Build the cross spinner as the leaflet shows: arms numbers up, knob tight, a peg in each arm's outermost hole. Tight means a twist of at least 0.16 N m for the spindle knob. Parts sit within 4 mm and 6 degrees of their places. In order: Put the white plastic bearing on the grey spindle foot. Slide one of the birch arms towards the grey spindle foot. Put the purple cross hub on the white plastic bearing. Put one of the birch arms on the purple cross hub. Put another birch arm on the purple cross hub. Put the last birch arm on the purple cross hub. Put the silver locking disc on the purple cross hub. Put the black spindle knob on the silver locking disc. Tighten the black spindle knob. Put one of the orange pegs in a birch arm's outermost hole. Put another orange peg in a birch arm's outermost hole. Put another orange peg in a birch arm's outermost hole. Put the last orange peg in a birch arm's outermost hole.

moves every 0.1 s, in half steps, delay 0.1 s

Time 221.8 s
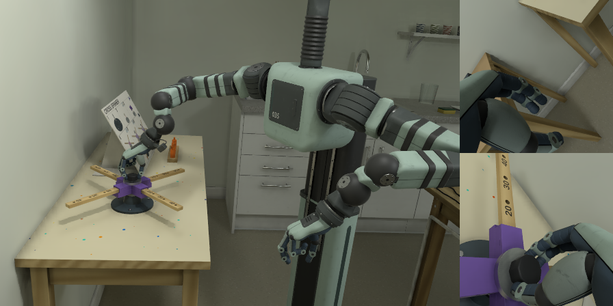C518 R426632570500600500401500486027t512518604i520558605m505558605r491535549e463566636 L544626457501600500600499503034t512484604i520437606m505437605r492466556e634568461

R502496498500456500500t500498500m500502500
R504496500500432500500i500501500
R502498500500414500500t500498500i500502500m500503500
R500498500500406500500t500496500i500506500m500506500r500500502
R500500500498402500500r500499504
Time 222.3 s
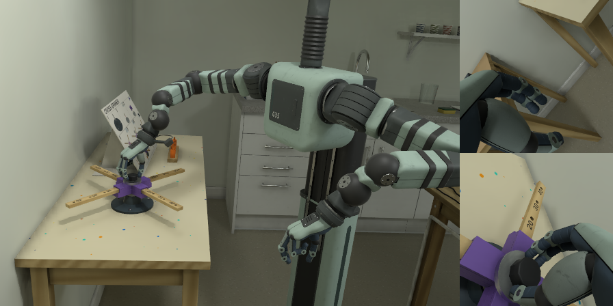C518 R426631570500600501423501436033t512515605i520561605m505561605r491535549e469562646 L544626457501600500600499503034t512484604i520437606m505437605r492466556e634568461

R502500500498402500500t500498500r500499504e495500493
R502500502500402500500r500499504
R502500500500402500500
R502498500500402500500r500500502
R504496498500416500500e453498420
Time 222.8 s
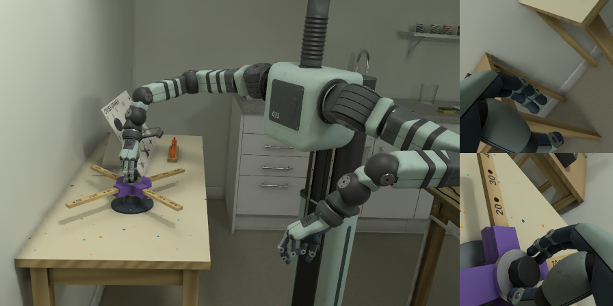C518 R425632569500600500505500400041t512512605i520566606m505566605r491533555e466561642 L544626457501600500600499503034t512484604i520437606m505437605r492466556e634568461

R504496498500440500500
R504498500500466500500
R502498502500486500500
hold
hold
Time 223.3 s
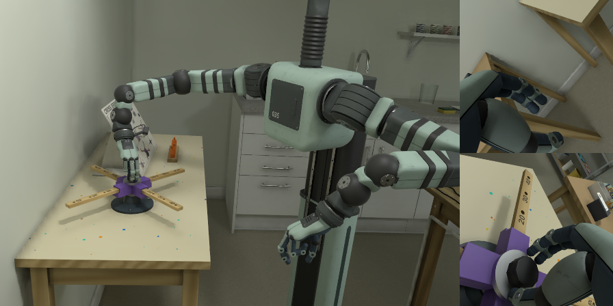C518 R426631569501600500543500410041t512512605i520566606m505566605r491534555e458560628 L544627457501600500600499503034t512484604i520437606m505437605r492466556e634568462

Rt500501500i500499500
R502500500t500505500i500495500m500496500
R502500500500502502500i500494500
R502500500500506502500t500505500i500494500m500496500
R502500502500526500500t501500500m500496500
R502500502500548500500t501501500m500501500
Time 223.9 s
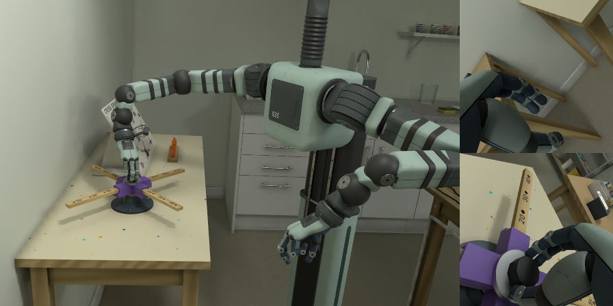C518 R426632569500600500541500409033t512515605i520560606m505562605r491534555e459560629 L544627457501600500600499503034t512484604i520437606m505437605r492466556e634568462

R502500502500572500500t501509498i499496499m500498499r500500499
R502498502500588500500t502520495i498490497m500492497r500500498
R502498502498596500500t503529491i498486496m500487496r500500497
R502496500498598500500t505529490i498484495m500488496
R502496498498598500500i498483495r500500498
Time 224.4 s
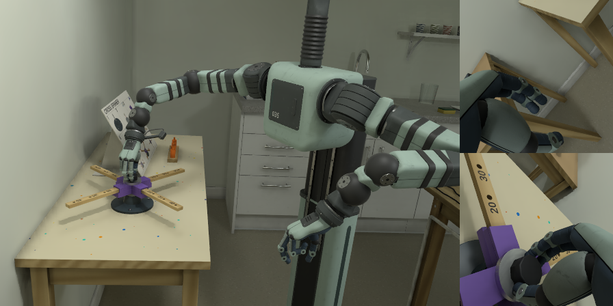C518 R425632570500600501474501404025t511520604i520558605m505558604r491534554e468561645 L544626457501600500600499503034t512484604i520437606m505437605r492466556e634568462

R502496498498598502500t505525492i498484496m499490497r500500498
R502496498500594502500t505521494i498488497m499492498r500500498e486516480
R502496498500590500500t505515496i498491497m499495498r500500498
R502496500500574500500t505509498i499493498m500497499r500500498
R500496500500556500500t505506499i499495499m500499500r500501498
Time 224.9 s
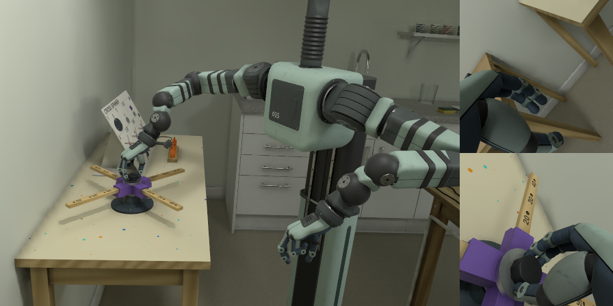C518 R426632570501600500412500453025t510520604i520558606m505557605r491534551e468563644 L544626457501600500600499503034t512484604i520437606m505437605r492466556e634568461

R500496500502532500500t504505499i499496499
R500496500502512500500t503507499i499494499r500501499
Rt503509498i499493498m500498499r500501499
Rt503512498i499492498m500497499
Rr500501499
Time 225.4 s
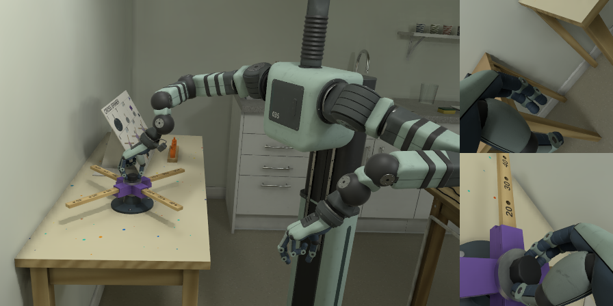C518 R426632570501600500401500486027t512518604i520558605m505558605r491535548e463565636 L544626457501600500600499503034t512484604i520437606m505437605r492466556e634568461

Rt503514497i499492498m500496498
R502496498t502508499i499495499m500498499
R502494498t500501500i500499500m500499500
R502494498500490500500t500499500i500501500m500501500r500499501
R502494498500468500500m500501500e518494532
R504496498500444500500t501500500i500501500m500501500
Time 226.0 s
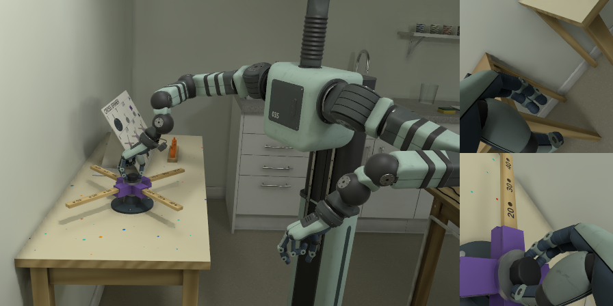C518 R426632570501600500402501480030t511516605i520559606m505559605r491535548e463565637 L544626457501600500600499503034t512484604i520437606m505437605r492466556e634568461

R504496500500422502500t501500500i500501500m500501500
R502498502500408502500t500497500i500504500m500504500
R500500502500402500500t500495500i500507500m500507500r500500503
R500500502500402500500r500499505e500500500
R500500500498402500500t500499500i500503500m501503500
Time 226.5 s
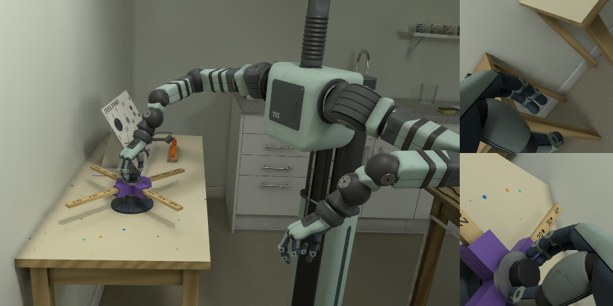C518 R426631569500600501445501417039t512513605i520564606m505565605r491535550e470560647 L544626457501600500600499503034t512484604i520437606m505437605r492466556e634568461

R502500500500402500500r500499504
R502498500500402500500
R504498500500412500500r500500502
R504496498500432500500
R504498500500454500500
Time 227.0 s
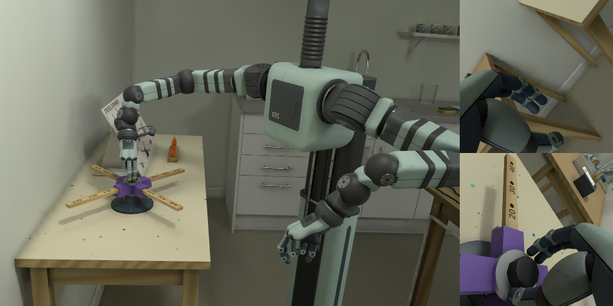C518 R425631569500600500528500404041t512513605i520566606m506566605r491534555e462560635 L544626457501600500600499503034t512484604i520437606m505437605r492466556e634568461

R504498500500478500500
Re493508487
hold
hold
hold
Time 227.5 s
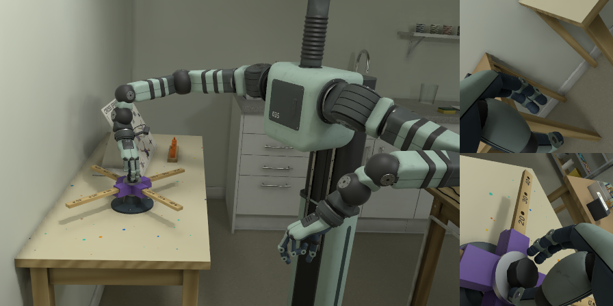C518 R426631569500600500542500409041t512513605i520566606m506566605r491534555e458560628 L544626457501600500600499503034t512484604i520437606m505437605r492466556e635568462

R500500502t500503500i500497500m500498500
R500502502t500505500i500494500m500495500
R502502502t500505500
R504500502500506500500t500505500i500495500m500495500
R502498502500526500500t501500500m500495500
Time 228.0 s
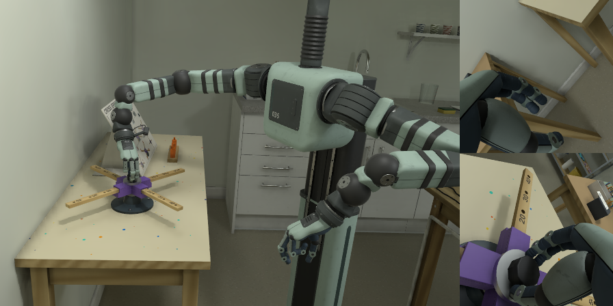C518 R426632569500600500541500409032t512516605i520560606m506562605r491534555e458560628 L544626457501600500600499503034t512484604i520437606m505437605r492466556e634568461

R502500502500550500500t501509498i499496499m500497499
R502500502500574500500t502520494i499491497m499493497r500500498
R502498502500592500500t503529490i498486496m499490496
R502496500498600502500t504525492r500500497
R502494500498602502500t505524492i498485496m500489496
